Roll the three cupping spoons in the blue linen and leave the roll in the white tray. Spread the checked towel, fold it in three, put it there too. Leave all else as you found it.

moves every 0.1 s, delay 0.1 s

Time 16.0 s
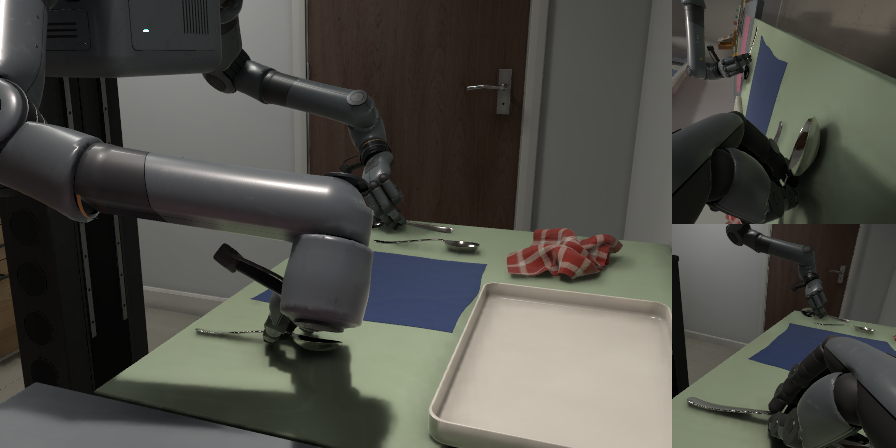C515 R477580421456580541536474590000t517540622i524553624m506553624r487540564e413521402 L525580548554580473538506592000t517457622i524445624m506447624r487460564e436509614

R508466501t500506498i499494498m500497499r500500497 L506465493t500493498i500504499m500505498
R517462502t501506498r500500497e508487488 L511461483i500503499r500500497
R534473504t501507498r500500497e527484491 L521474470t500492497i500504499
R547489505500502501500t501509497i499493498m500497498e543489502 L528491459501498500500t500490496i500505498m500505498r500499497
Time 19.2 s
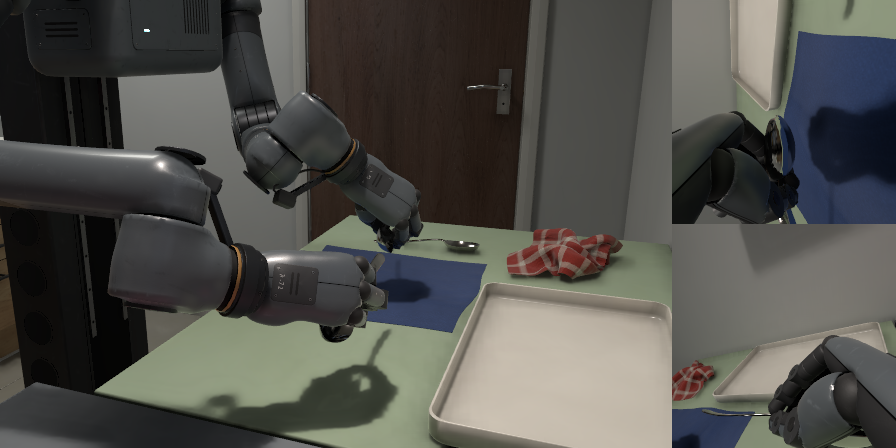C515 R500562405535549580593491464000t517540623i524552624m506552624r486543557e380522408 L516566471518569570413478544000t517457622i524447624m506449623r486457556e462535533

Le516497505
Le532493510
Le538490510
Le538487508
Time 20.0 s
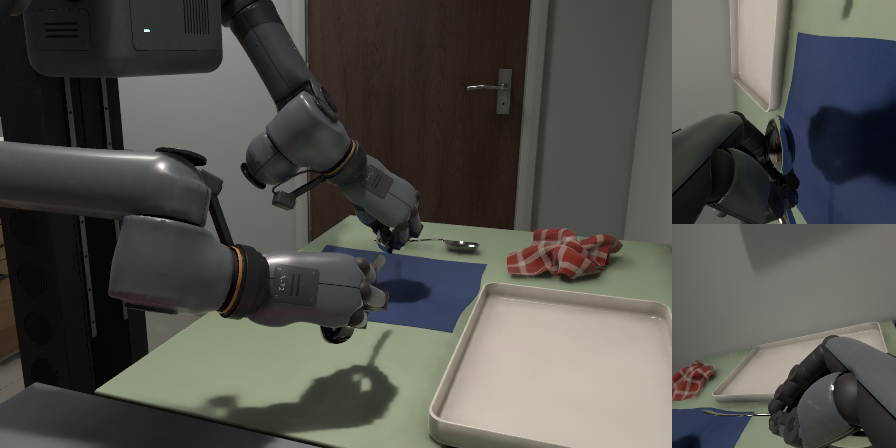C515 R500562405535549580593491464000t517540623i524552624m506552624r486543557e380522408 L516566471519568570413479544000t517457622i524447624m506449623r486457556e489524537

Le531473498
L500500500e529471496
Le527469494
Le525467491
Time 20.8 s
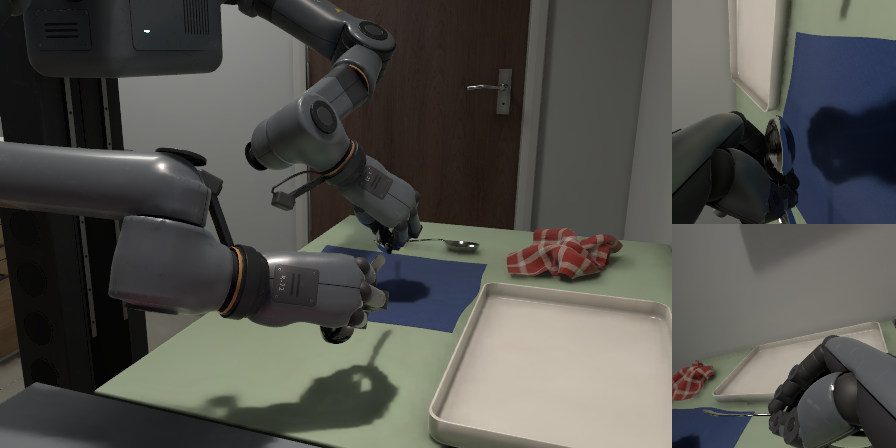C515 R500562405535549580593491464000t517540623i524552624m506552624r486543557e380522408 L516566471518569570413478544000t517457622i524447624m506449623r486457556e510495530

Le509458479
L499500500e504460476
R500499500500501500500 L499501497500498500500e499474480
R499500499500502501500 L499504494501496500500e495494486
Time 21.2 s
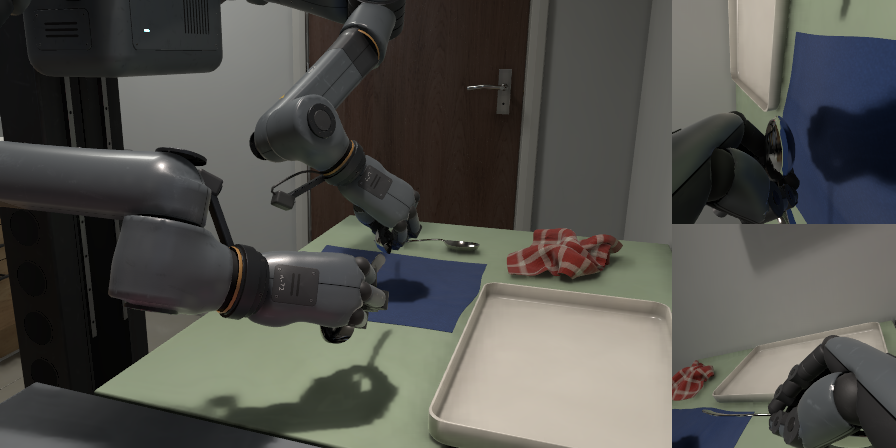C515 R500562405535549580593491464000t517540623i524552624m506552624r486543557e380522408 L516566471518569570413479543000t517457622i524447624m506448623r486457556e512479520

R499500499501502501500 L498513492501495501500e491510487
R500499499501502500500 L497524493501494501500
R500500499501503500500 L498525495
L499520498
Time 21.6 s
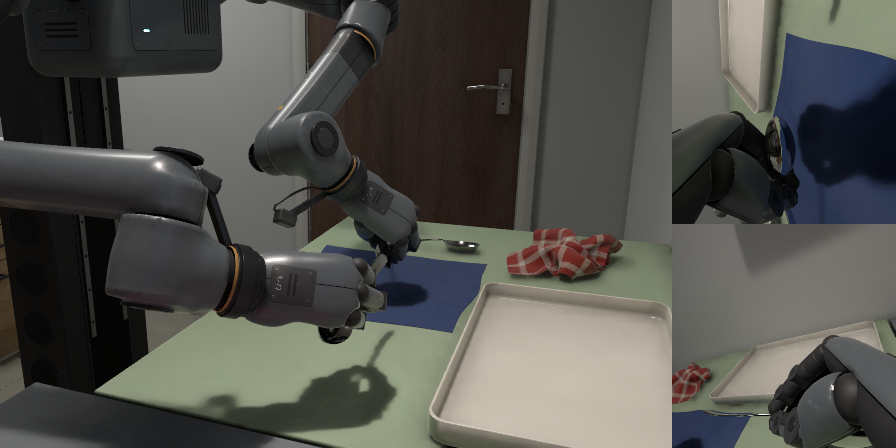C515 R500562404537548579592492462000t517540623i524552624m506552624r486543557e379522408 L515572468512568573410477537000t517457622i524447624m506448623r486457556e509484516

R500500500500501501500 L500511500
L500504500
hold
hold
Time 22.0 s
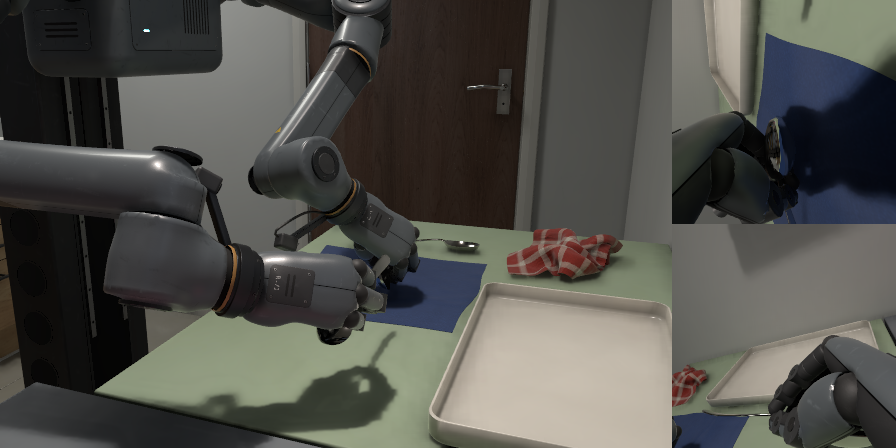C515 R500562404538548579591493459000t517540623i524552624m506552624r486543557e379521408 L515578467512568573410477536000t517457622i524447624m506448623r486457556e506488515

L500500501t499490496i500505498m500505497
Rt503512496i499491497 Lt499495498i500502499m500502499
Lt500501500i500499500m500499500
hold
Lt500502500i500498500m500498500
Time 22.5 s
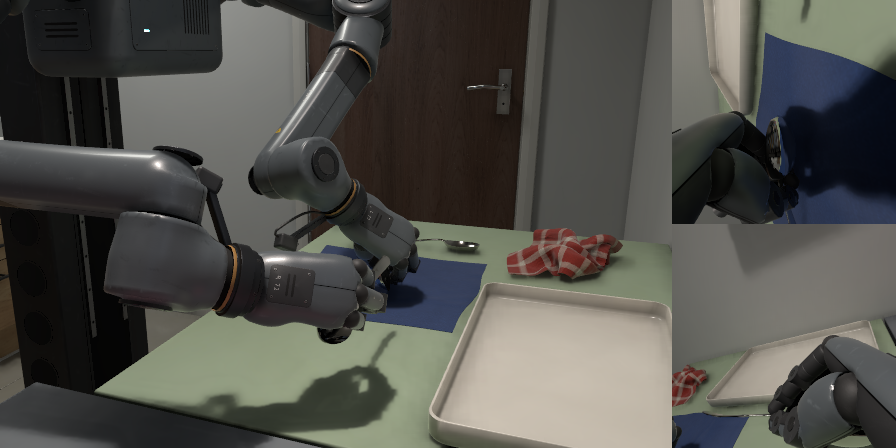C515 R500562404538548579591493460000t517540623i524551624m506552624r486543557e379521408 L515578468512568573410477536000t517459623i524446624m506447624r486457556e506488515

Lt500502500i500498500m500498500
Lt499504500i500496500m500496500
Lt499511500i501490500m500489500r500502504
Lt500512500i501489500m500488500r500501505
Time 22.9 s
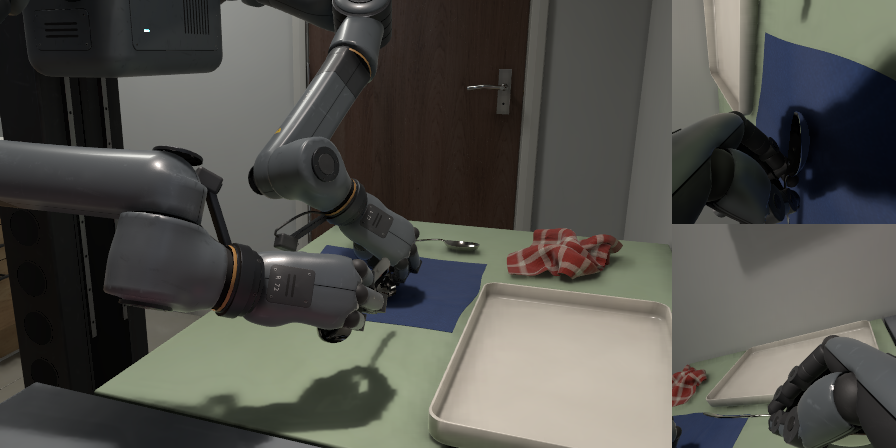C515 R500562404538548579591493460000t517540623i524551624m506552624r486543557e379521408 L515578468512568573410477536005t516463623i525441624m506442624r487458557e506488515

Lt500508501i501493500m500492501r500501505
Li500498501m500498501r500501506
L500492500i500501501r500501505
Rt503513495i499490496 L500481500t500499500i500502500r500501504
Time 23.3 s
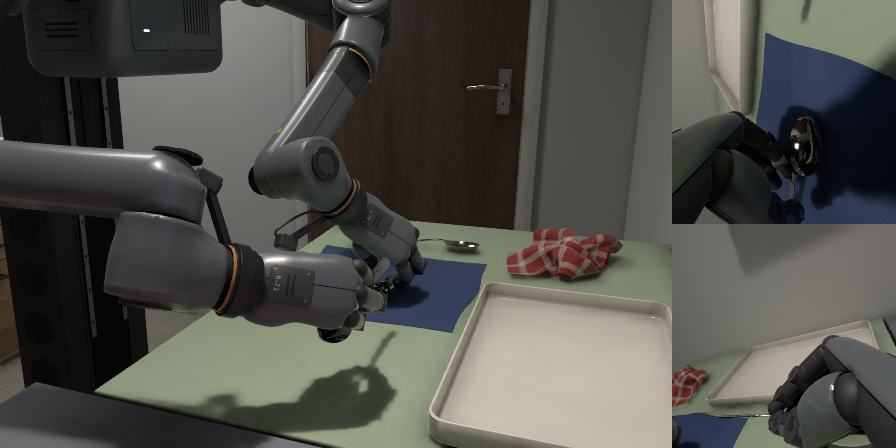C515 R500562404538548579591493460000t517540623i524551624m506552624r486543557e379521408 L515577468512568573410477536021t516472624i525434625m506435624r487460564e507487515

R501499507 L502475505497503503500r500500502
R502499517 L505475512494507507500e522473529
R505500530 L507482516492510510500r500500501
R508500541t503512496i499491496m500497499 L507491517491511511500
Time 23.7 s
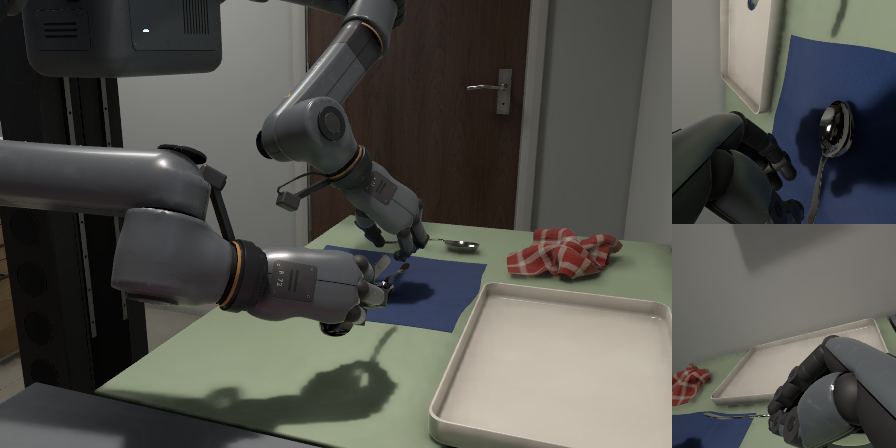C515 R500562408538548579591493459000t517540623i524551624m506552624r486543557e378522408 L516568470513573567414474544019t517471624i525436624m506435624r487460566e513480522

R510500546t503509497i499493497m500499500 L507496518491511511500
R509500548 L507498518490511511500
R509501549 L507499517490511512500
R509500549 L507499517491511512500
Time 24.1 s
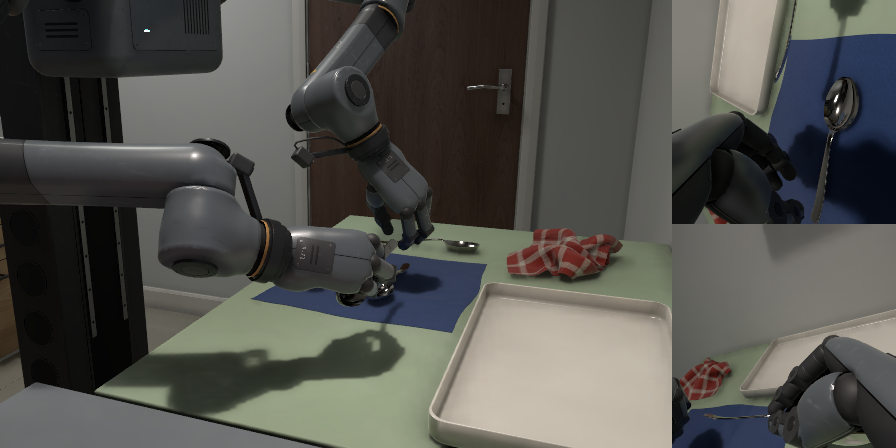C515 R505563429538549579591494460000t517540623i524551624m506552624r486543557e377523411 L519566478510584554429468562019t517471624i525436624m506435624r487460567e520473541

R509499548 L508499517491511511500
R509500548t500510497i500496499m500496498 L508499517490511511500e498487540
R510501549500501499500i500497499 L508499518490511511500
R510501548m500495497 L508499517490511511500
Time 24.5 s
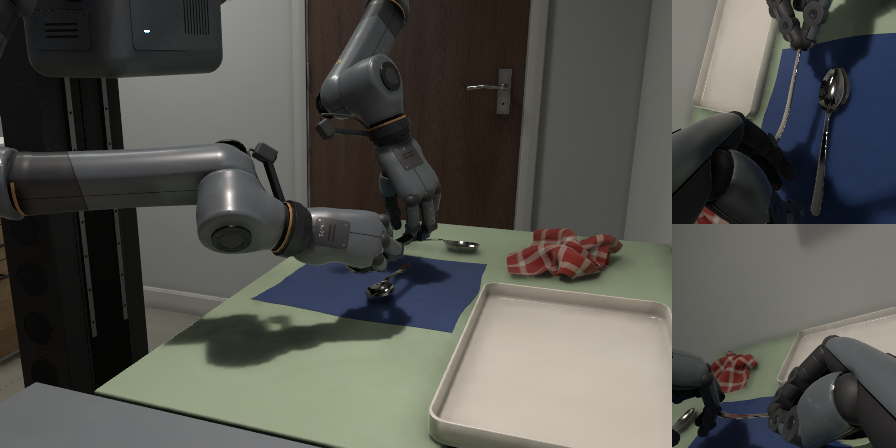C515 R510563453539548579591493459000t517542623i524550624m506553625r486543557e380533427 L523566486502592539449467580019t517471624i525436624m506435624r487460567e520466564

R509505545 L508500517490511511500
R508512541 L507500516491512512500i500499500
R506518529t501510496i500496498m500495497 L505500514491513512500
R502523511t501511496i500495498m500494497 L508501516491512512500m500495502
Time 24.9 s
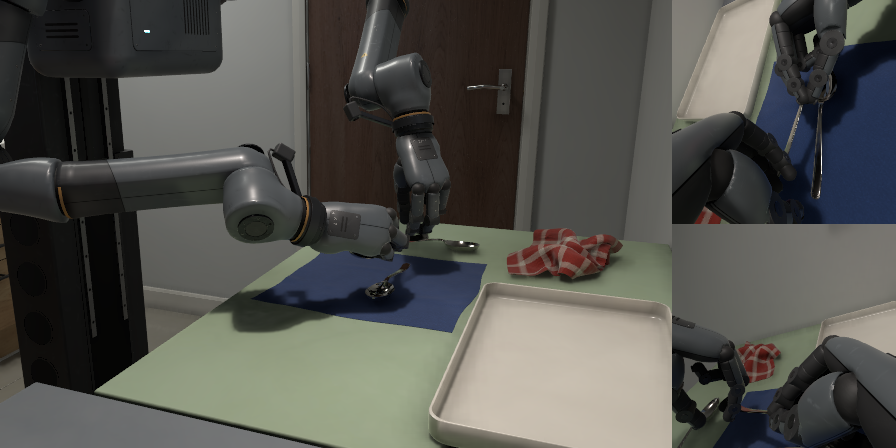C515 R514568470539548578591493459000t517542623i524550624m506552624r486543557e384538441 L526566493491596526470472591018t517471624i525435624m506437624r487460567e517461576

R500521500 L509500516491511511500
R499514498t502507498i500496499m500497499 L509500515491510510500m500499500e497492506
R499508499t502502499i500497499m500501501 L509500515491510510500m500501499e496507511
L508500516491511511500
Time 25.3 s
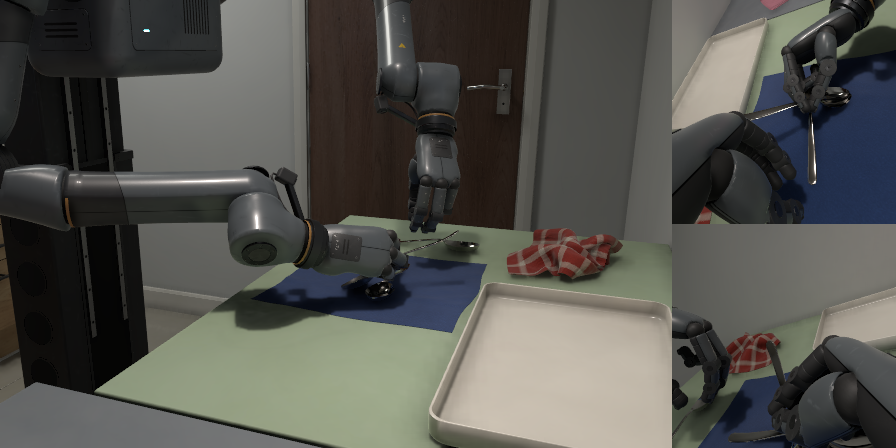C515 R514574470539548579591493459000t515544622i524552625m506548622r486543557e385537439 L529566498481597516486481597019t517471624i525435624m506434625r487460567e515457578

Rt502503499m500501501 L507500517491512511500m500501500
R500500500t502505499 L507500516490512511500
Rt502507498i500495498m500499499 L507500515490512512500
Rt502509497i500494498m500497499 L506500512492510510500
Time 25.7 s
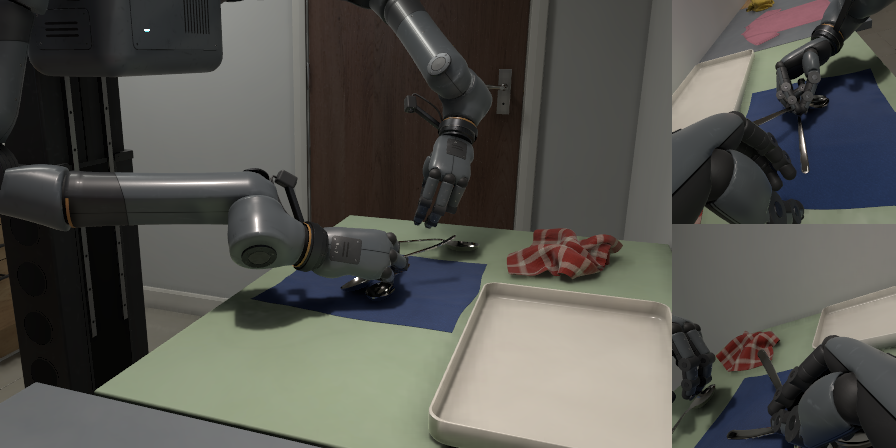C515 R514575470539548578591493459000t516542623i524551625m506549623r486543557e385537439 L533566506465593506508496600019t517471624i525435624m506436625r487460567e513470585

Rt502510496i499493497m500496498 L503500506
Rt502512496i499492497
Rt503513495m500495497
Rt502507498i500495498m500498499r500500498 L500499501499501501500
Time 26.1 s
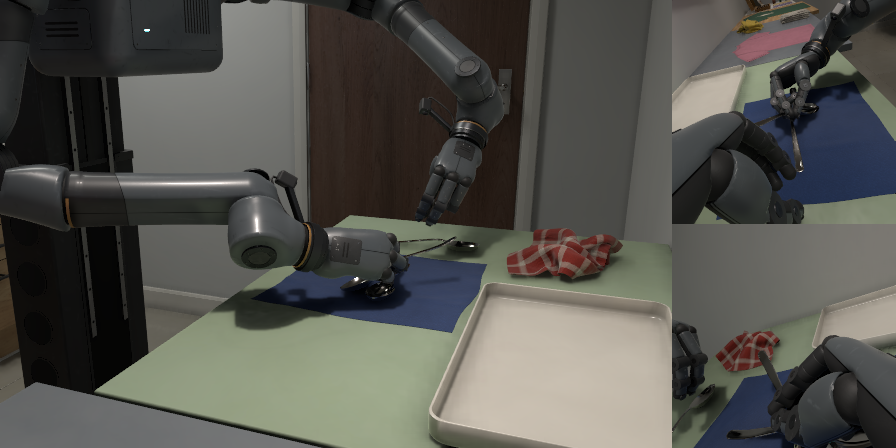C515 R513575470539548578591493459000t516543622i524551625m506549623r486543557e385537439 L533566508461592505512500599019t517471624i525435624m506436625r487460567e512472584

Rt501500499i500498499m500501500r500500499 L502500504497503503500
Rt502502499i500496499m500501501r500499501 L504501508496505505500
Rt502506498i500495498m500499499 L506501512494508508500
Rt502509498i500494498m500497499 L507501515492511510500
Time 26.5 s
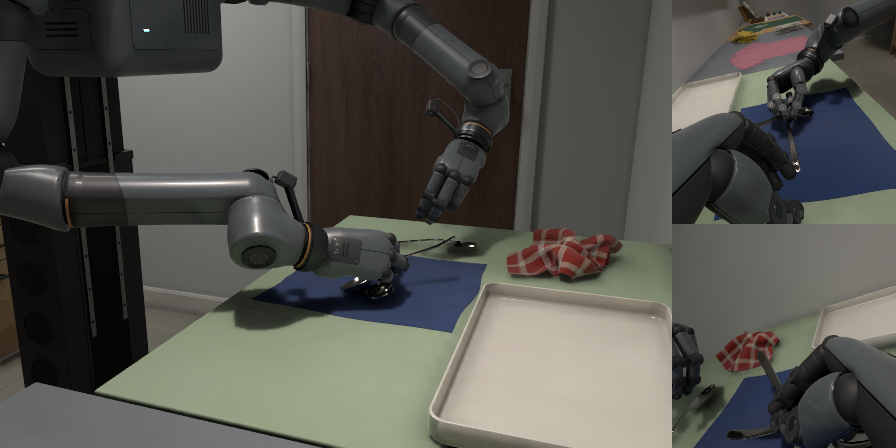C515 R514575470539548578591493459000t516542622i524551625m506550624r486542557e385537439 L535566511454589502520508598019t517471624i525435624m506436625r487460567e513477583

Rt502510497i499493497m500496498 L508500515491512510500
Rt502511496m500496498r500501499 L507500514491511510500
Rt502513495i499492496m500495497 L505501511493508508500
R499499500 L503500507496505505500e500516488
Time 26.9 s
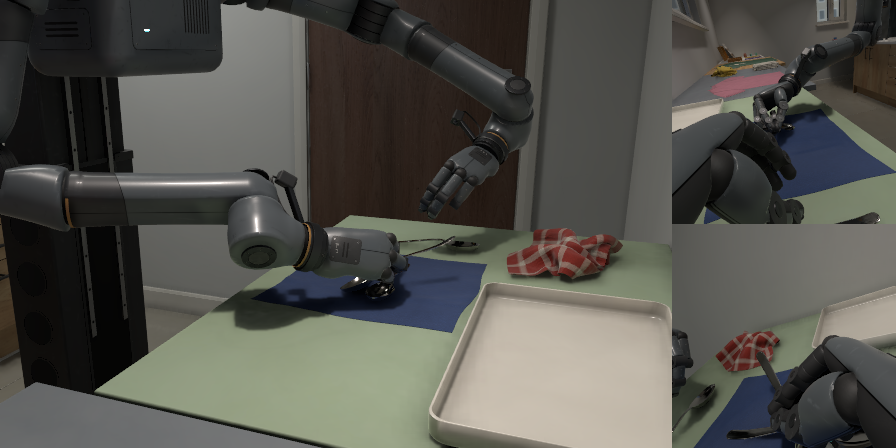C515 R514575470539548578591493459000t516543623i524552625m506549623r486543557e385537439 L538566517442582499532524592019t517471624i525435624m506436625r487460567e514486575

Rt502512496i499492497 L501500503499502503500
Rt501503499i500497499m500499500r500501498 L500500502500501501500
Rt500499500i500498500m500501501r500499500
Rt502501499i500495499m500501501r500499503
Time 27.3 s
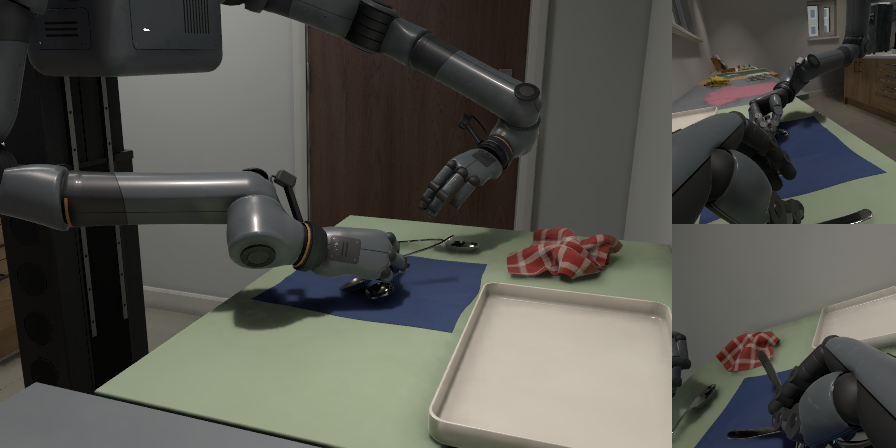C515 R513575470539548578591493459000t515543623i524553625m506548623r486544555e385537439 L538566518440580499534526590019t517471624i525435624m506436625r487460567e513488573

R501499500500500501500t502503499i500496499r500499503
R501497500499500503500t502506498i500495498m500499499r500500501
R500496500498500505500t502508498i500494498m500497499
R500495501498500507500t502509497i500494497m500497498r500500499
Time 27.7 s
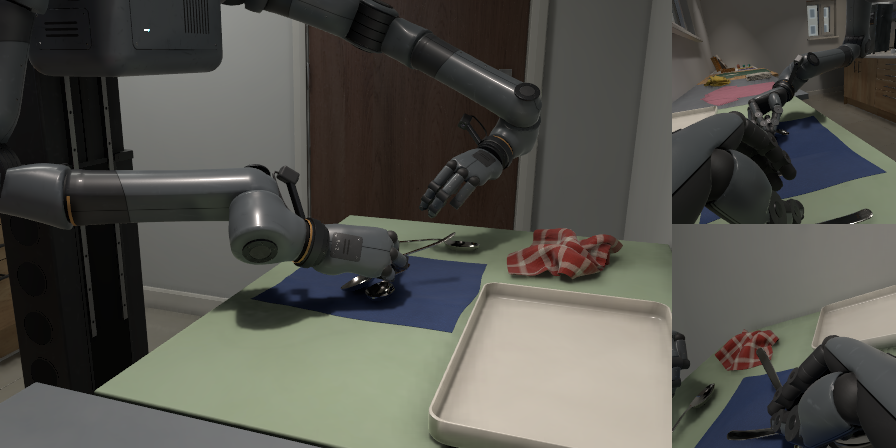C515 R514574470538550578591495459000t516542623i524551625m506549624r486543558e385537440 L538566518440580499534526590019t517471624i525435624m506436625r487460567e513488573

R500494501498500508500t502511496i499493497m500496498r500500499
R501494500498500508500t502512496i499492497m500495497
R501495499498500507500t502512495i499493497e505501501
R501494500498500506500t502505498i499494498m500499499r500501498e505501495
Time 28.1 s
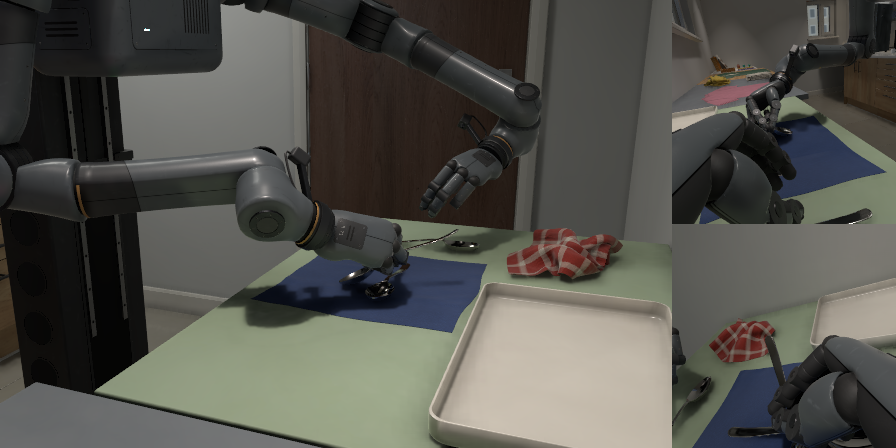C515 R514572470531557576591506459000t515544622i524552625m506547623r486543557e387538445 L538566518440580499534526591019t517471624i525435624m506436625r487460567e513488573

R500496500498500505500t503507497i499492497m500499499r500501499e504501495
R500498500t503507498
hold
hold
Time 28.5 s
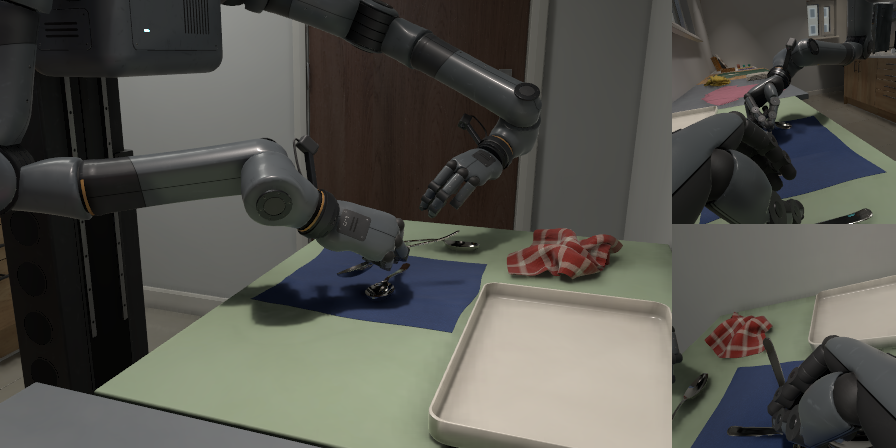C515 R514571470528559575591509459000t515544622i524551625m506547622r486543556e388539444 L538566518440580499534526591019t517471624i525435624m506436625r487460567e513488573

R500500500500496500500
R500499500500491501500
R501499499500488501500
R502500498499485501500t503508497m500498500
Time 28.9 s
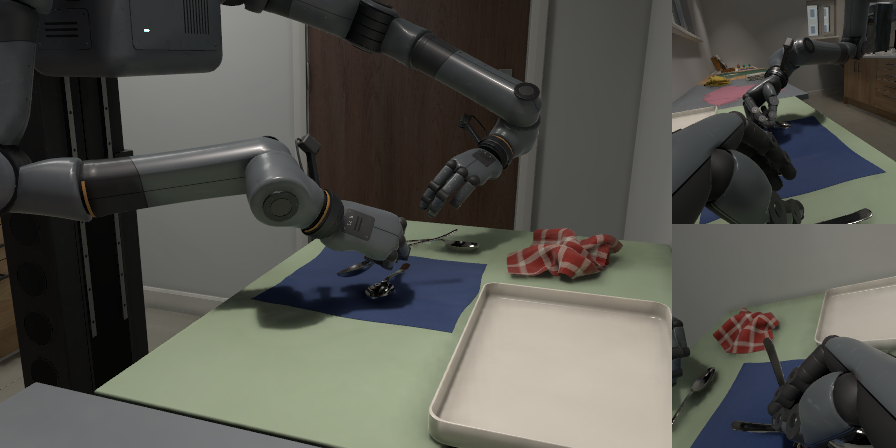C515 R514570470519559578595510469000t515544623i524552625m506547622r486543556e391538436 L538566518440580499534526591019t517471624i525435624m506436625r487460567e513488573

R502500499499483501500
R502498499500483501500t503510496i499491497m500498499
R501499499499484501500t503511496m500497498
R501499499499484500500t503512495i499490496
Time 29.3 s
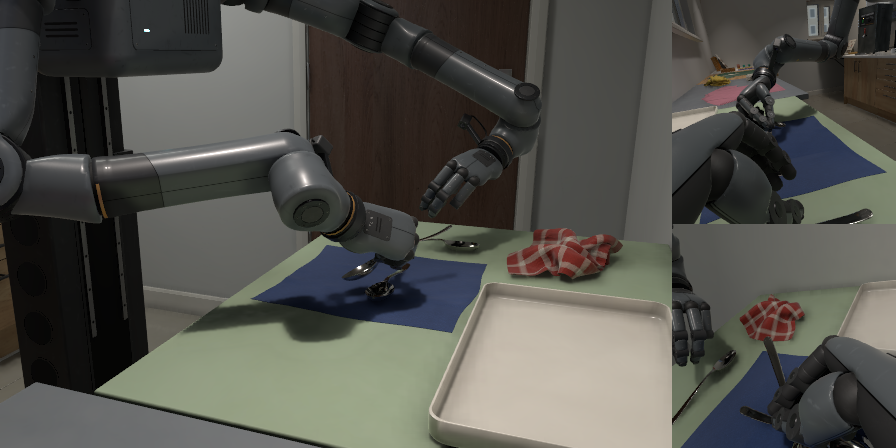C515 R514570470498561580599511494000t515544622i524552625m506547622r486543556e401534421 L538566518440580499534526591019t517471624i525435624m506436625r487460567e513488573

R502499499500483501500t503510496i499491496m500498499
R502498500500483501500t503511496m500497499
R502499500499484501500t504512496i499490497
R502499500499484501500t503510497i499492497m500498499
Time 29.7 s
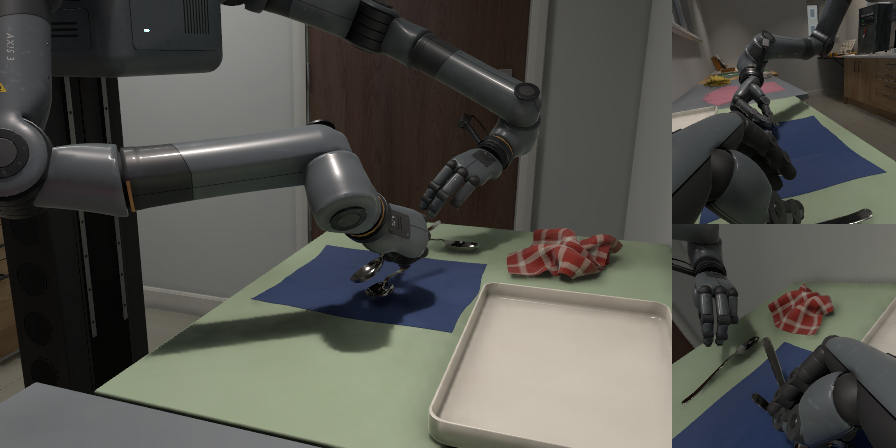C515 R514570470478561576598512519000t515544622i524551625m506546622r486543556e412530415 L538566518440580499534526591019t517471624i525435624m506436625r487460567e513488573

R502499500499484501500t503508497m500499499
R501499501499484501500t503507497i499493497
R501499501500484501500t503508497i499492497
R502499500500484501500
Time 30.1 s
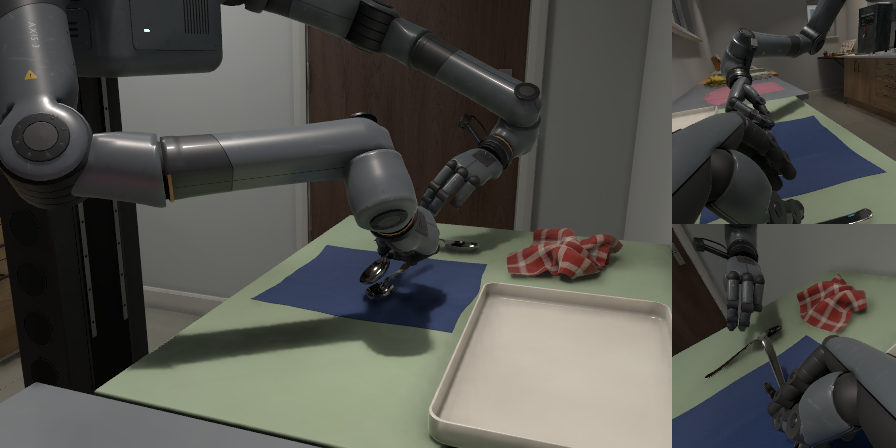C515 R513570470462561569591513539000t515544622i524551625m506547622r486543556e421527413 L538566518440580499534526591019t517471624i525435624m506436625r487460567e513488573

R501501500499488500500
R500504500499493500500t503509497i499491497m500498499
R500507500500496500500t503508497i499492497
R500508500
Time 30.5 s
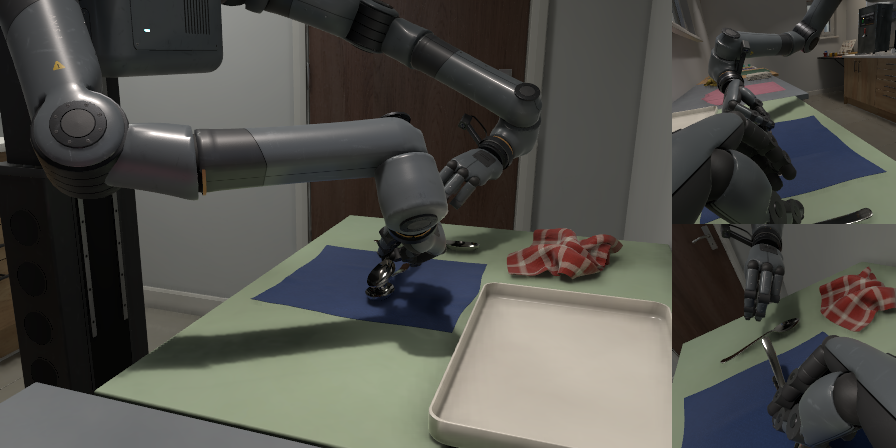C515 R514571469450561562583514553000t515544622i524551625m506546622r486543556e431525414 L538566518440580499534526591019t517471624i525435624m506436625r487460567e513488573

R500508500m500499500
R500507500t503507498i500495498
R500504500t503505499i500498499m500501501r500499502
Rt503502500i500501500m500504502r500498504
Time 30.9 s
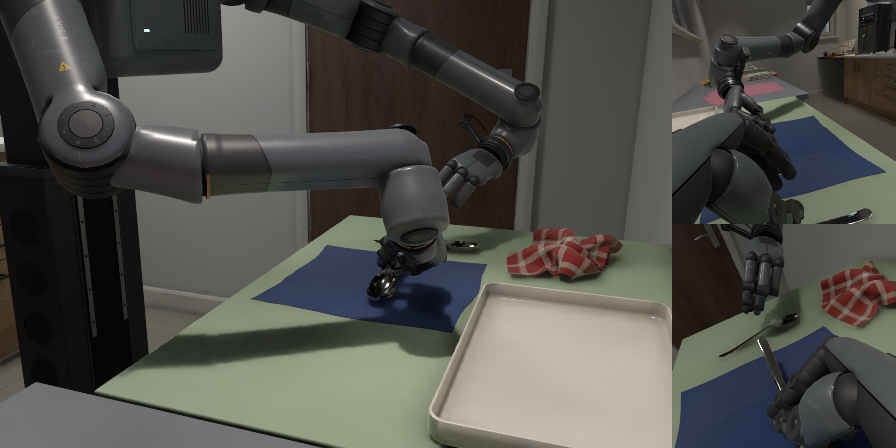C515 R514574469450561562583514554000t514542623i524549624m506546622r486543556e431525415 L538566518440580499534526591019t517471624i525435624m506436625r487460567e513488573

Rt502502500r500498506
Rm500503501r500498506
hold
Rr500499503
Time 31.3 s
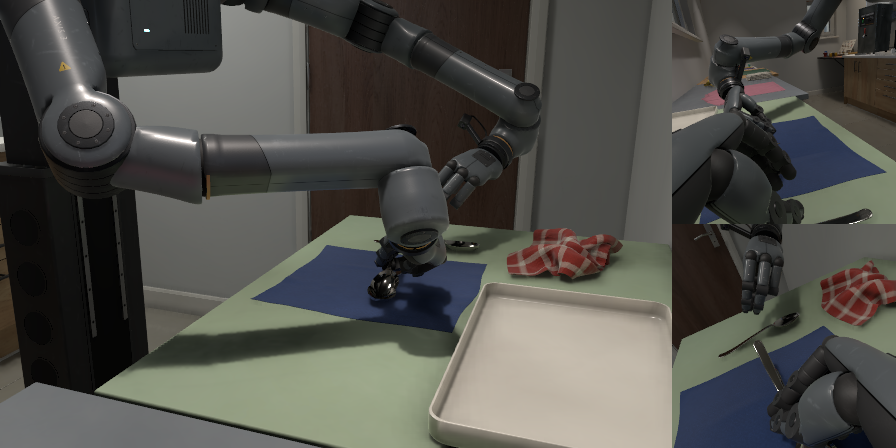C515 R514574469450561562583514554000t516541624i524550625m506549624r487541562e431525415 L538566518440580499534526591019t517471624i525435624m506436625r487460567e513488573

Rt501504499r500500502
Ri500499499
Rt501503499i500500499
Rt501500500i500501500m500502501
Rr500500501
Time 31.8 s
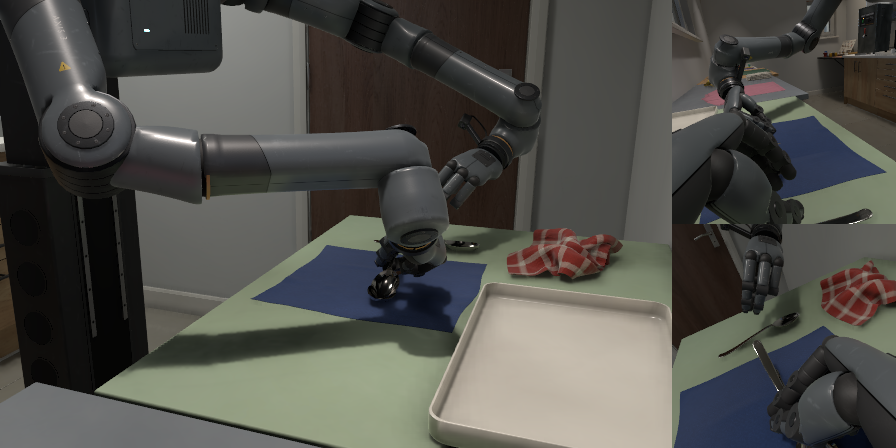C515 R514574469450561562583514553000t516541624i524550625m506549624r487541565e431525415 L538566518440580499534526591019t517471624i525435624m506436625r487460567e513488573

Ri500502500
Rt501501499i500502500
Ri500502500
Ri500502500m500499500
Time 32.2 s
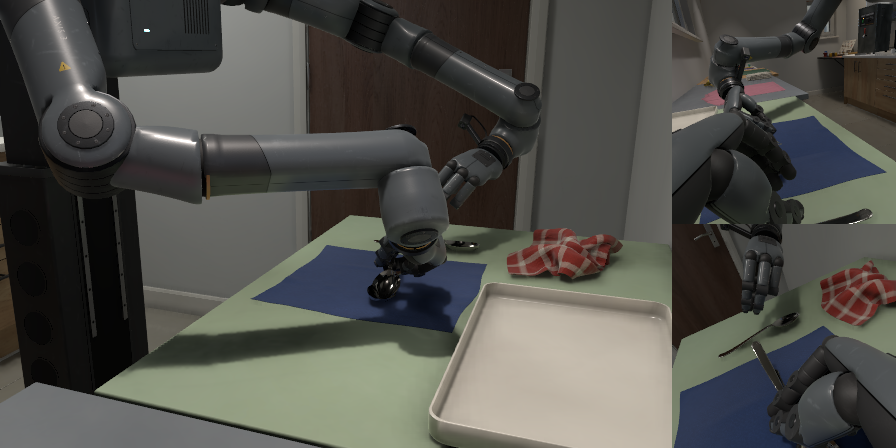C515 R514574469450561562583514553000t515540623i524550625m506551625r487541566e431525415 L538566518440580499534526591019t517471624i525435624m506436625r487460567e513488573

Rt501503499i500501500m500498499
Rr500500499
Ri500502500r500500498
Ri500502500
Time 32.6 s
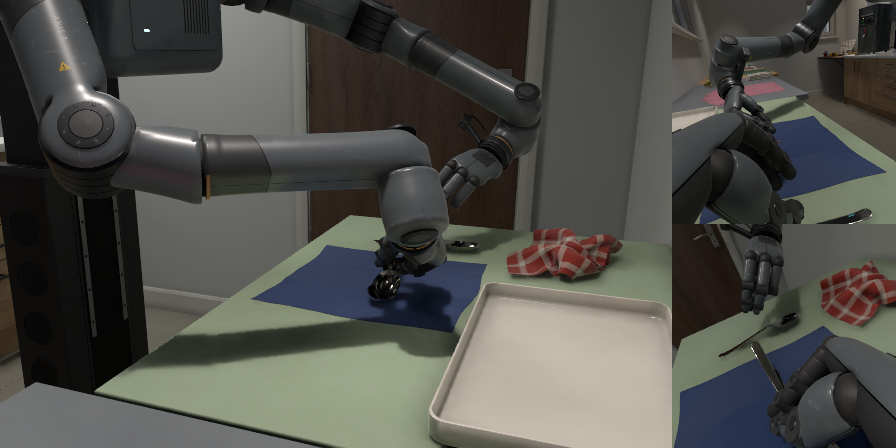C515 R514574469450561562583514553000t515540623i524549624m506550624r487541565e431525415 L538566518440580499534526591019t517471624i525435624m506436625r487460567e513488573

Ri500502500r500500498
Rt501503499i500502500
hold
hold
R499500500499501497500i500503500
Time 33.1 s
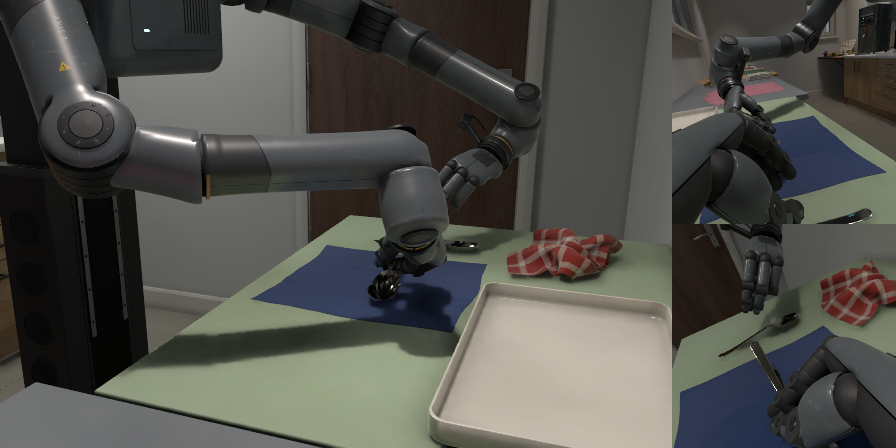C515 R514574469450561562583514553000t515540623i524549624m506550624r487541563e431525415 L538566518440580499534526591019t517471624i525435624m506436625r487460567e513488573

R498500500498501493500t501500499i501508502m500502500
R497500499497501490500t500493500i501510501m500508500r500500502
R497500498496501488500t500488500i501516501m500512500r500500504
R497500499495501487500i501513500m500512500
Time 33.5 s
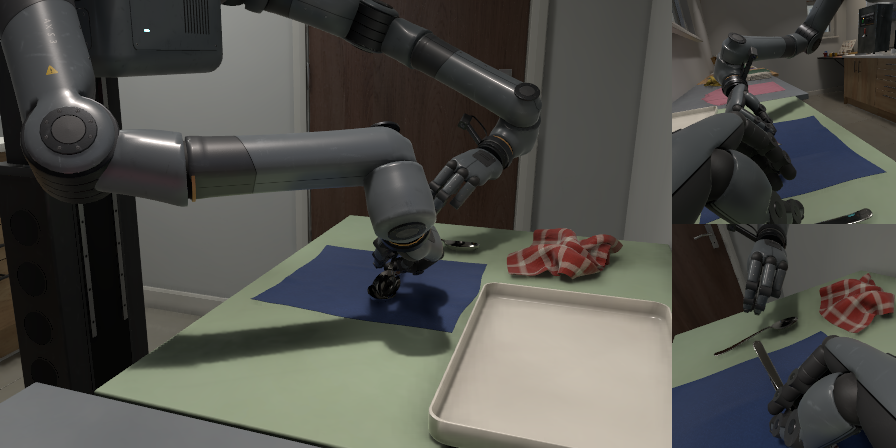C515 R513575469459569560585506552001t515537623i524555626m506555624r487541564e427526414 L538566518440580499534526591019t517471624i525435624m506436625r487460567e513488573

R497500499496501487500t501494500i501508499m500509500
R497500499496501487500m500506500
R497500499496501487500i500500499
R497500499496501487500
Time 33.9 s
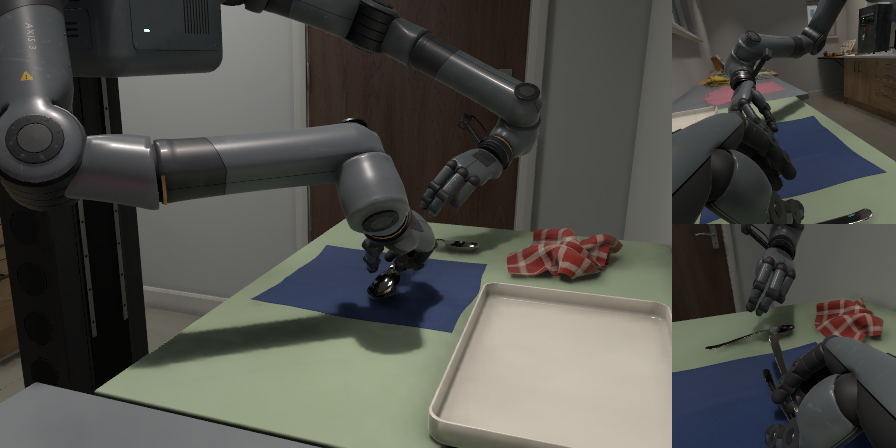C515 R512575468477580555586491550021t516529623i525565625m506566624r487541567e417528413 L538566518440580499534526591019t517471624i525435624m506436625r487460567e513488573

R497501499496501487500i500499500m500498500
R497501499496501487500
R497501499496501488500t501501501i500499500m500497501
R497501499497501490500m500497501
